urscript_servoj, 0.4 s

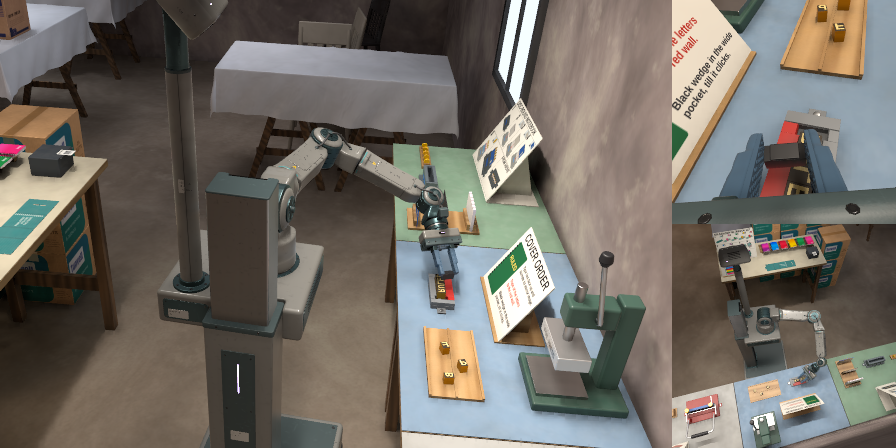R joints 5 88 -68 91 26 54 -87, 274 -470 80, -75 -33 -57, -40 91 0, 33. Torso joints 586. Base. Camera -1305 -347 1107, 86 11 -50, 16 -99 6
servoj([0.0889, 1.5325, -1.1884, 1.5938, 0.4525, 0.9413, -1.5116])
rq_move(179)
set_torso([0.586])
set_base([0.000, 0.000, 0.0000])

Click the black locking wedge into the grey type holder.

servoj([0.2126, 1.5802, -1.1902, 1.5493, 0.5122, 1.1200, -1.3990])
rq_move(204)
set_torso([0.591])
set_base([0.000, 0.000, 0.0002])
